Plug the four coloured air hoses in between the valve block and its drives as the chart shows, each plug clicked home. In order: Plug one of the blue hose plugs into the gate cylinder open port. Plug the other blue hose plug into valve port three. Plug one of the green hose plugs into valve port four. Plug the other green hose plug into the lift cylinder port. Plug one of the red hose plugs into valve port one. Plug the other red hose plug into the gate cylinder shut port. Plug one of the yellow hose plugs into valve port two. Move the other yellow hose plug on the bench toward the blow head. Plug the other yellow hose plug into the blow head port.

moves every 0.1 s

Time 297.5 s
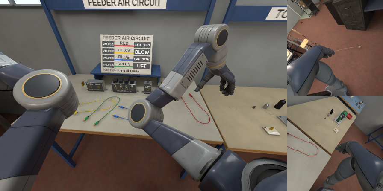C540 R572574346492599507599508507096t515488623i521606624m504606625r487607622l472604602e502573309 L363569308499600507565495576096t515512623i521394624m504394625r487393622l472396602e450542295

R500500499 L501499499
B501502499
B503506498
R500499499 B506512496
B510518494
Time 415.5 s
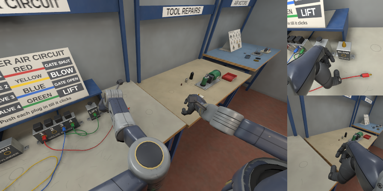C540 R550603349462582543542474587014t517526606i517568608m506543574r490541566l479539559e621574256 L455628374521591536592494462013t517473607i517433608m506457575r490460567l479461560e501574273

L523534523504511499500
L519531518504509499500
L515528512503507499500
L510522508502505499500
L507516505501504499500
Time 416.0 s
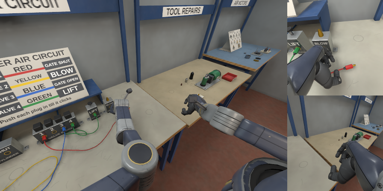C540 R550603349462582543542474587014t517526606i517568608m506543574r490541566l479539559e621574255 L466644383528589537585495447013t517473607i517433608m506457575r490460567l479461560e496583276

L503508502
hold
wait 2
L500499499
hold
L500502502
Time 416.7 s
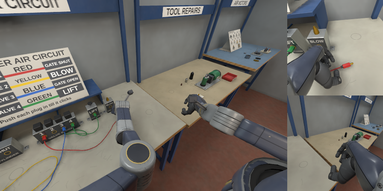C540 R550603349462582543542474587014t517526606i517568608m506543574r490541566l479539559e621574255 L467647384529588537584495446013t517473607i517433608m506457575r490460567l479461560e495584276

L502505504500501500500
L503509505501502500500
L503512506501503500500
L503512505
L502510504
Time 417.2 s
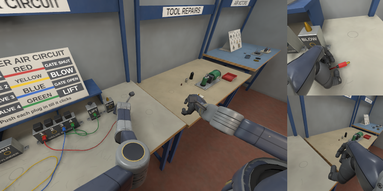C540 R550603349462582543542474587014t517526606i517568608m506543574r490541566l479539559e621574255 L469652388530588536582495443013t517473607i517433608m506457575r490460567l479461560e491587279

L501508501
L500506500
L500504499
hold
Lt500501500i499499502
hold
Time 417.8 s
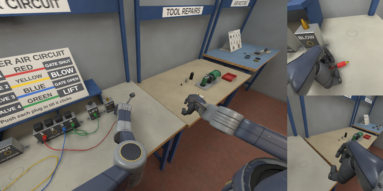C539 R550603349462582543542474587014t517526606i517568608m506543574r490541566l479539559e621574256 L469654389530588537582496443013t517474607i517434606m506457575r490460567l479461560e489589280

Lt501496500i500502502
Li500503502
Lt500495500i500504501
Li500504501
Lt500498500i500504501
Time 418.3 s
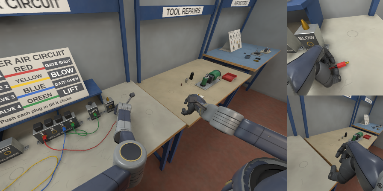C539 R550603349462582543542474587014t517526606i517568608m506543574r490541566l479539559e621574256 L469654389530588537582496443006t517468607i518438607m506457574r490460567l479461560e489589280

Lt500498500i500504501
Lt500498500i500504501
Lt500497500i500504501
Lt500497500i500504501
Lt500497500i500504501
